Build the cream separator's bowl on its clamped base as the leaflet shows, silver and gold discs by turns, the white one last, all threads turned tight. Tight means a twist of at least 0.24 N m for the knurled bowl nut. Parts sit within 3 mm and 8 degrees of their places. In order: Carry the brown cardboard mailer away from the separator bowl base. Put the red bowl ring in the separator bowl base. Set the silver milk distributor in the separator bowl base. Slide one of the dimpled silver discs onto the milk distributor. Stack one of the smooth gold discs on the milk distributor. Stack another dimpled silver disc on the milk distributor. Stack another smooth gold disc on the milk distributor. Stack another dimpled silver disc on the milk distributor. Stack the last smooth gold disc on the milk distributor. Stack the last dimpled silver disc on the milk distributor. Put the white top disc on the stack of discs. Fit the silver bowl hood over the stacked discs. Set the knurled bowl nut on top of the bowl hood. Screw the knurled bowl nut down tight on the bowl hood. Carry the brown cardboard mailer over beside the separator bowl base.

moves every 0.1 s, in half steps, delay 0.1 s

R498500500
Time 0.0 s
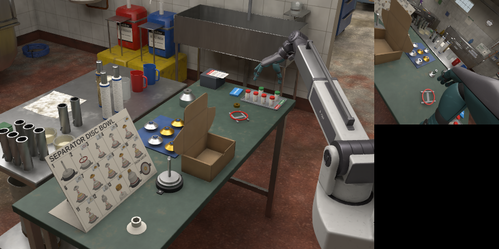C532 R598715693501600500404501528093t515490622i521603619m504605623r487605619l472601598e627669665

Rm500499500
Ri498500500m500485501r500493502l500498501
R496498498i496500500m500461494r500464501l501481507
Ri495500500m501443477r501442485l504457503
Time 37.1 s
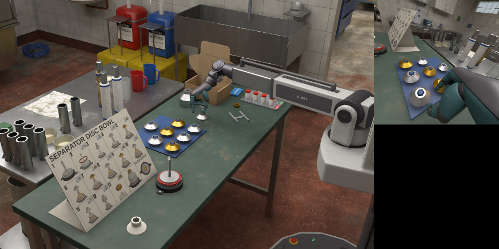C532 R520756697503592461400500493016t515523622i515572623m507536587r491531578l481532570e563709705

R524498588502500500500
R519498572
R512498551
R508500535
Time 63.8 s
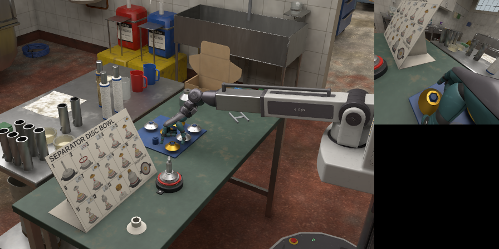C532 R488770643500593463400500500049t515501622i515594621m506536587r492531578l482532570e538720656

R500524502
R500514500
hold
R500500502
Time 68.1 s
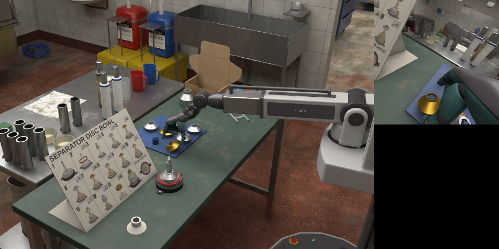C532 R488764643489596476410501544050t515500622i515594621m507536586r491531578l482532570e544714640

R496488498508534495500
R496490496506534494500
R496492498506534494500
R496494498506532494500
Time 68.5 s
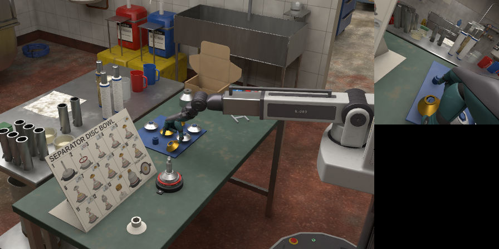C532 R488762642487598484425501566050t515500622i515594621m507536586r491531578l482532570e542711630

R496498498506532494500
R498504500507534492500
R498506500505534492500
R498508500505534492500
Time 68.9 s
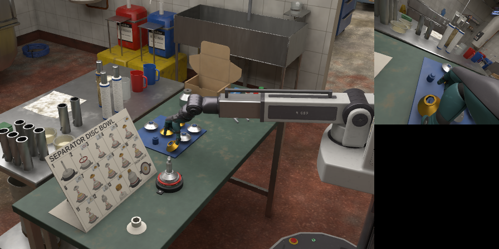C532 R487762642489599492443500582050t515500622i515594621m507536586r491531578l482532570e537710622

R498510500505532492500
R500508502504520494500
hold
R500500502500500500500
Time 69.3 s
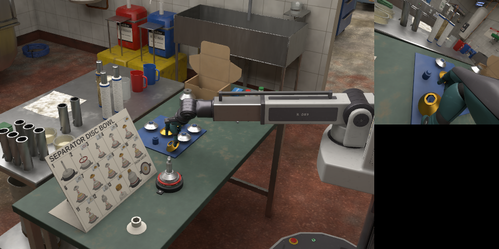C532 R487763642492600497460499591050t515500622i515594621m507536586r491531578l482532570e530711617

hold
R498498502500500498500
R496492504503506490500
R494488504505512480500
R492490503506516476500
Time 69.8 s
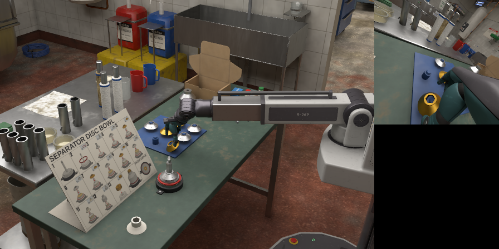C532 R487762642494600498461500592050t515500622i515594621m507536586r491531578l482532570e528710617

R492496503506516474500
R494506504506516474500
R494512502506514476500
R496510502503508484500
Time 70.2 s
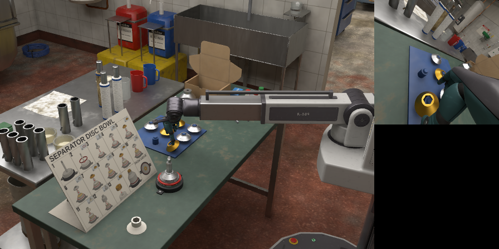C532 R486762642513599502473502596050t515500622i515594621m507536586r491531578l482532570e515709614

R500504502
hold
hold
hold
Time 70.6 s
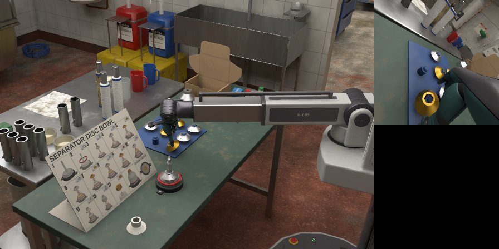C532 R486763642520598503477502597050t515500622i515594621m507536586r491531578l482532570e511710613

hold
R500500504
hold
R500500504
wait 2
R504510502494488498500
R506520504488478493500
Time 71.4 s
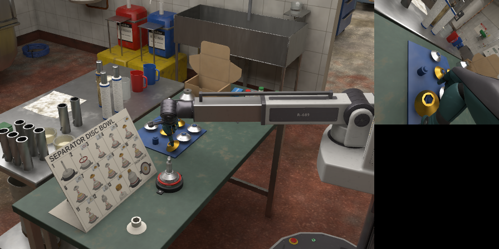C532 R486763642520598502475503597050t515500622i515594621m507536586r491531578l482532570e511710614

R508526505488480493500
R508528505492486495500
R510530505496492498500
R510528505
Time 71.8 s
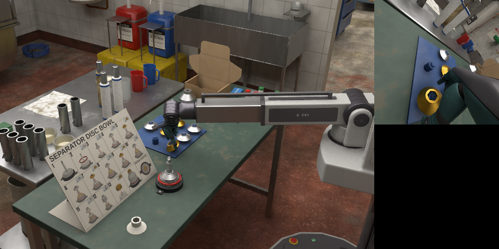C532 R487768643524597499464510593050t515500622i515594621m507536586r491531578l482532570e513713617

R508518505
hold
R500500502
hold
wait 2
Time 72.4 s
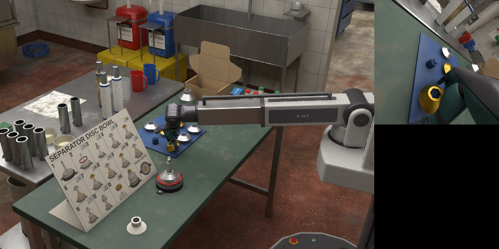C532 R489772643524597499463511592050t515500622i515594621m507536586r491531578l482532570e515717618

R498500502500500502500
R498498500498500504500
hold
R500500502
hold
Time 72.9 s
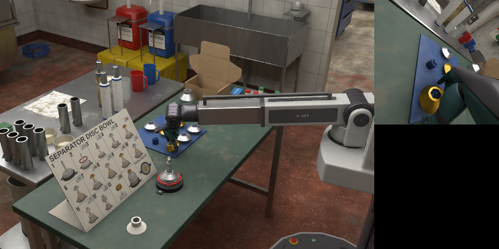C532 R488772643522597498462511592050t515500622i515594621m507536586r491531578l482532570e515716618

hold
hold
R502500502
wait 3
Rt500503500i500497501
Rt500507500i500495501
Rt500506500
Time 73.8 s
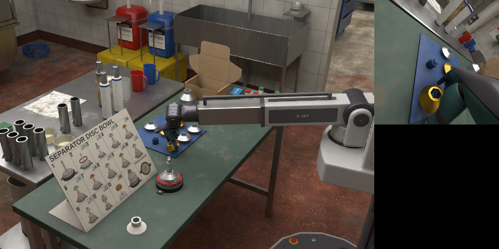C532 R489772643522597498462511592049t515500622i515594621m507536586r491531578l482532570e516717618

Ri500495501
Rt500502500i500495501
Rt500502500
Rt500498500i499500500
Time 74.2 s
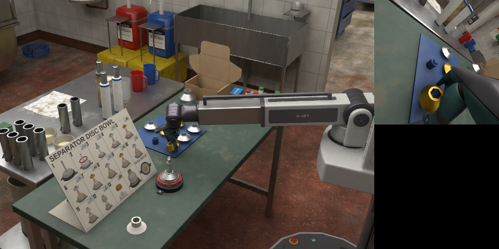C532 R489772643522597498462511592040t515506622i516587623m507536586r491531578l482532570e516717618

Rt500503500i500496500m500499498r500500498l501500499
Rt500503500m500498496r500499496l501499497
Rt500505500i500495501m500498496l501499496
Rt500507500i500492501m500499496r500499496
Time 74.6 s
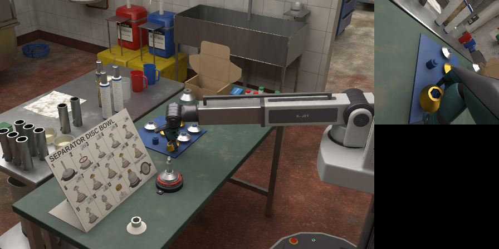C532 R489772643522597498462511592039t515506622i515586622m507535584r491531576l482532568e516717618

Rm500499497r500499496l501500497
Rm500500497r500499496
hold
R502500502
hold
R498492502
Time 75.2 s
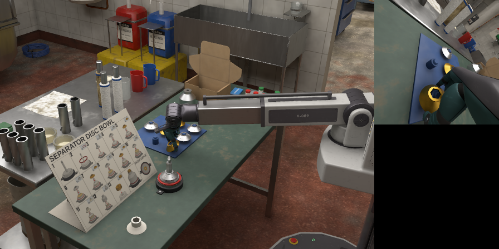C532 R489772643522597498462511592038t515506622i515585623m507534579r492529572l483531564e516717618

R494476500
R492468499498500504500
R496468502497500514500
R502472504494500522500
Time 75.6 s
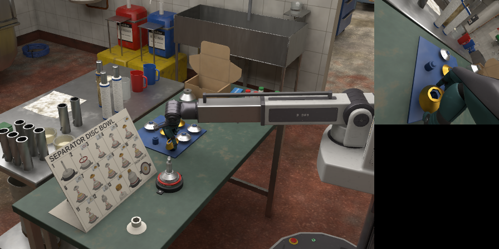C532 R488768643521598497462511592038t515506622i515584623m507534579r492529572l483531564e515713618

R508478503492500528500
R508482503492500531500
R508482505494500534500
R508482505492500533500
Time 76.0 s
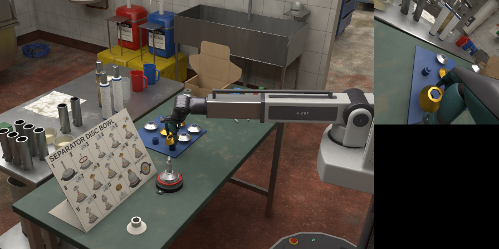C532 R488763643502600493460508591038t515506622i515584623m507534579r492529572l483531564e526709620

R510482505492500533500
R510482505492500533500
R508484505492500533500
R506488504494502526500
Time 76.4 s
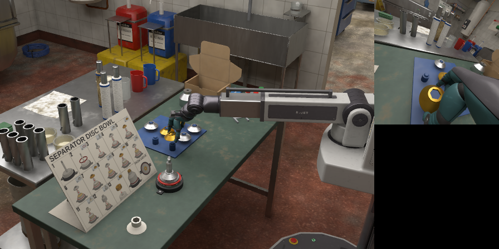C532 R489759643477596487459502591038t515506622i515584623m507534579r492529572l483531564e539709622

R504494504497502512500
hold
hold
R498472496500496500500
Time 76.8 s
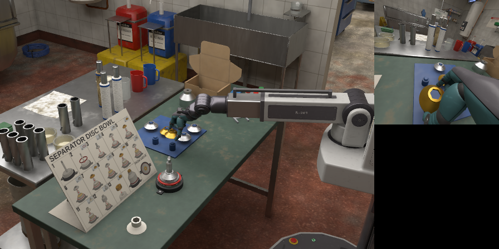C532 R489757643466593485459500591038t515506622i515584623m507534579r492529572l483531564e545710623

R499446486500490500500
R501452464500482500500
R498468438500474500500
R496480417500468500500
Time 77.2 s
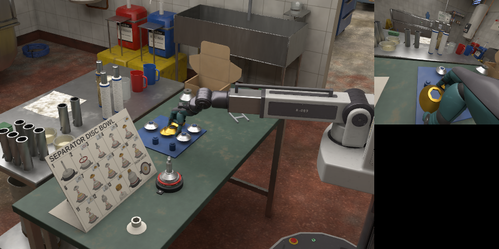C532 R489750641467593483455500589038t515506622i515584623m507534579r492529572l483531564e546703621

R497486404498466500500
R497490400498468500500
R497490398498466502500
R495490399498466502500
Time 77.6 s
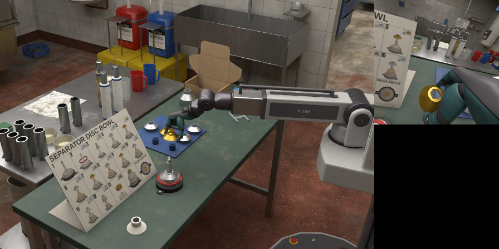C532 R488746618473593475433500574038t515506622i515584623m507534579r492529572l483531564e548700611

R495490399498466500500
R497490404498466500500
R496496410498466500500
R497516426498466500500t501507500i500495500m500500499r500500498
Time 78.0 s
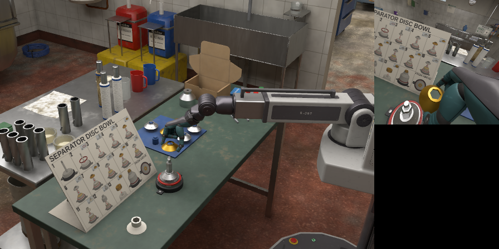C532 R488744596479593469417500555038t515506622i515584623m507534579r492529572l483531564e548699600

R496536448498470500500
R496546474498476500500
R498546494500482500500
R500528502
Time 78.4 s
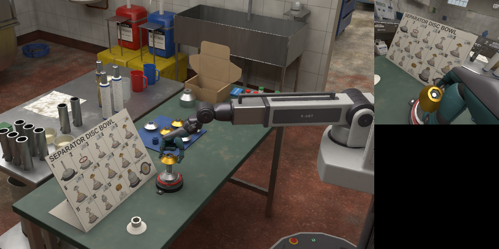C532 R487750583487593465407500536038t516506622i515584623m507534578r492529571l483531563e545704596

R500510502
hold
hold
R500502504498496500500
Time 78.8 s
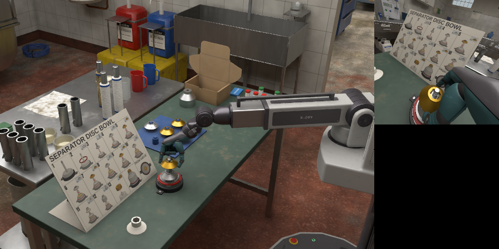C532 R487754583488593465405500532038t516506622i515584623m507534578r492529571l483531563e545707597

R498504504498492500500
R498504504
R500506504t499507499
R500508502
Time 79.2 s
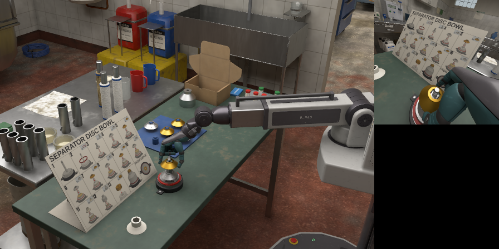C532 R487755583489593464404500529038t516506622i515584623m507534578r492529571l483531563e544708598

R500508502
R500510502
R500514502
R500534502
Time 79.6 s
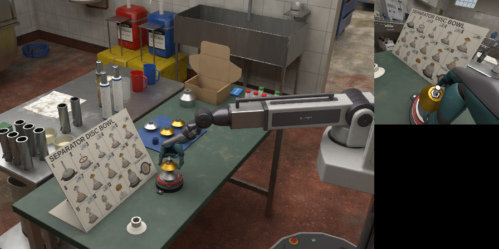C532 R487757583489593464404500529038t515507622i515585623m507534578r492529571l483531563e545709598

R500550502
R500544504
R500526504
R500510502
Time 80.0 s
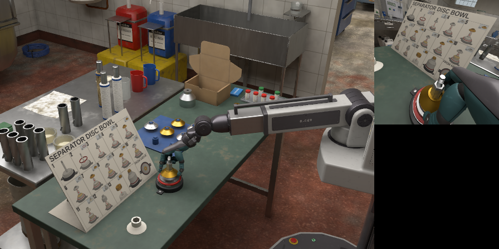C532 R487766583489593464404500529038t515507622i515585623m507534578r492529571l483531563e544716598

hold
hold
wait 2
Rt500503500i500497500r500500499
Rt499500500i500501500r500500499
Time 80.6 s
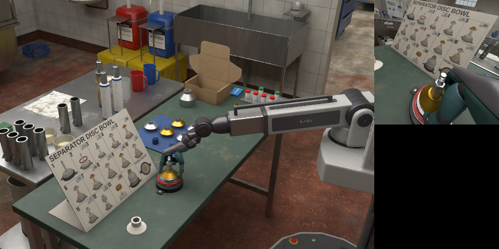C532 R487766583489593464404500529038t515507622i515585623m507534578r492529571l483531563e544717598

Rt500499500r499500500
Rt500499500r499500500
Rt500499500i500501500r500500499
Rt500499500r500500499
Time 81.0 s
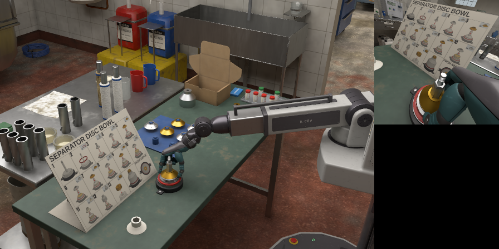C532 R487766583489593464404500529040t515505622i515587623m507534578r491530572l483531564e544717598

Rt500495500i500505499m500500501r501500500
Ri500506499m500501504r500501503l500500502
Rm500501506l500500504
Rt501500500m500502506r499501503l499501506
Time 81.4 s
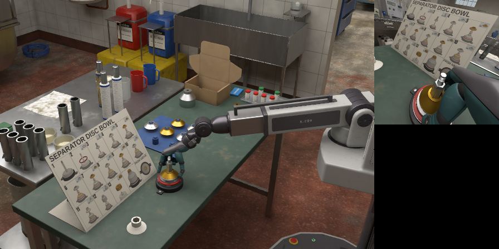C532 R487766583489593464404500529047t515501622i515592622m507535581r492530574l483531565e544717598

R500488506t500501500m500501504r500501503l500500504
R501464514500498500500m500501503l500501502
R505458538500492500500r500500501l500501502
R511474571500484500500
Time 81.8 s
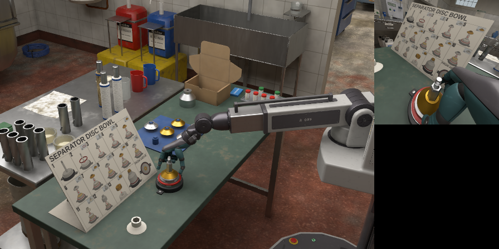C532 R487762585490593464404500527048t515501622i515593621m507536586r492531577l482532569e545715599

R513492593500480500500
R515502601500480500500
R515506603500482500500
R515506601500482500500
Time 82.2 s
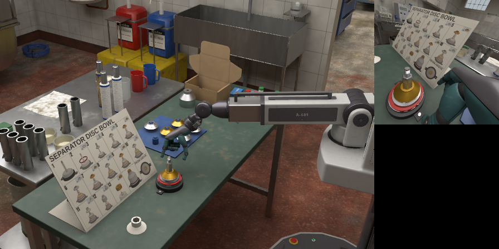C532 R491760605495593463401500514048t515501622i515593621m507536587r491531578l482532570e546712617

R515504603500482500500
R515504603500482500500
R515506603500482500500
R515506603500482500500
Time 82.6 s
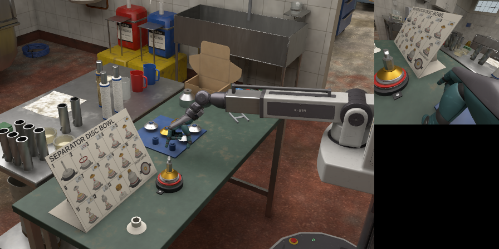C532 R495761627500593462400500500048t515501622i515593621m507536587r491531578l482532570e546713639

R515506601502482500500
R515506601502482500500
R515504597500484500500
R514504587500486500500
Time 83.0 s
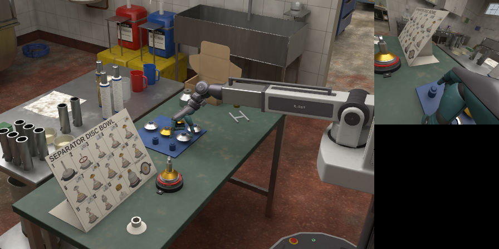C532 R499762649505593463401499487048t515501622i515593621m507536587r491531578l482532570e545714661

R511504573500486498500
R508504555500490498500
R504502532500494500500
hold
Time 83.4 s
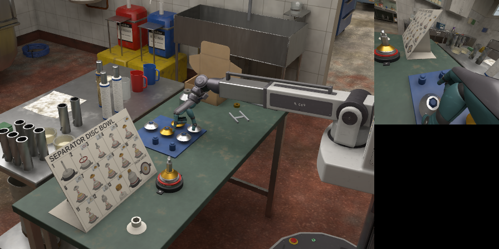C532 R501763663508593463402500478048t515501622i515593621m507536587r491531578l482532570e544715677

R500500502
hold
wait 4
R498500500
hold
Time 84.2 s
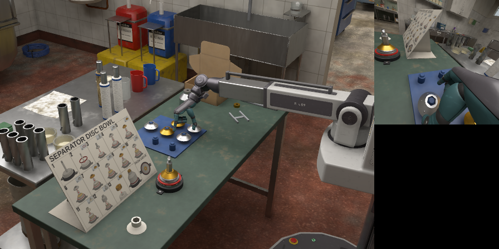C532 R501763663508593463403500477048t515501622i515593621m507536587r491531578l482532570e544715679

hold
hold
R500524500500502500500
R500548500
R500550500
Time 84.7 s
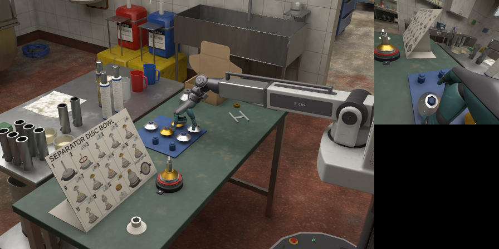C532 R501765663508593463402500478048t515501622i515593621m507536587r491531578l482532570e544717678

R500540500
R500522500
hold
hold
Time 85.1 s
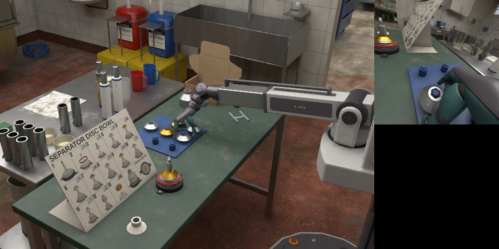C532 R501774663508593463402500478048t515501622i515593621m507536587r491531578l482532570e544724678

hold
Rt500503500i500497501
Rt500505500i500495501
R500498502i500495501
Rt500504500i500495501
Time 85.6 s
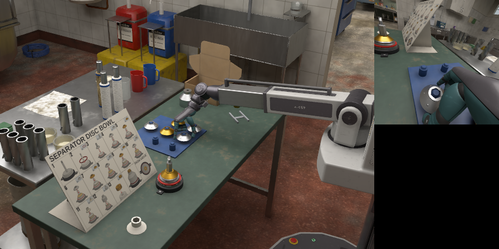C532 R501774663508593463402500478043t515504622i515590622m507536587r491531578l482532570e544724678

hold
Rt500502500i500497500
Ri500497500
Rt500503500i500495501m500499497r500499497l501500498
Rt500507500i500493501m500498496r500499496l501499496
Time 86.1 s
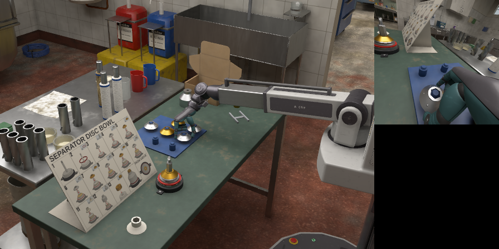C532 R501773663508593463402500478040t515506622i515586622m507536587r491531578l482532570e544724678

Ri500493501m500498496r500499496
Rm500499496r500499496l501499497
Rr500499496l501500498
Rm500500497
hold
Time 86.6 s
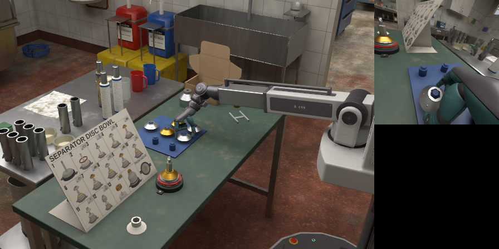C532 R501773663508593463402500478038t515506622i515585623m507534581r492529572l482531565e544724678

hold
hold
R500486498
R498460494
R494444474
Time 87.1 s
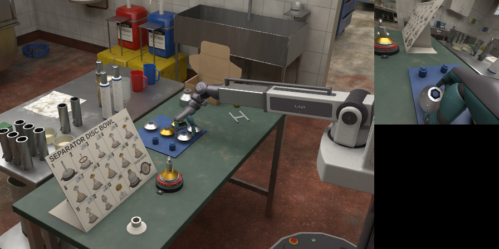C532 R501771662508593463402500478038t514506622i515585623m507534579r492529572l482531564e544723678

R488444441
R486454415
R485462405
R483468403
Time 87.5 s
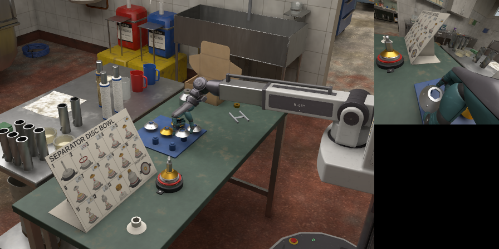C532 R499760648508593464402500478038t514506622i515585623m507534579r492529572l482531564e543713668

R481468402
R483468405
R483468403500498500500
R483468403
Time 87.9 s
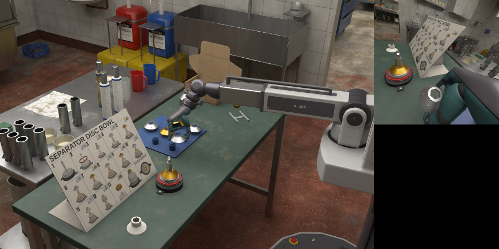C532 R495753627508593464402500478038t514506622i515585623m507534579r492529572l482531564e541707649

R483468405
R483468405498500500500
R483468405
R483470403
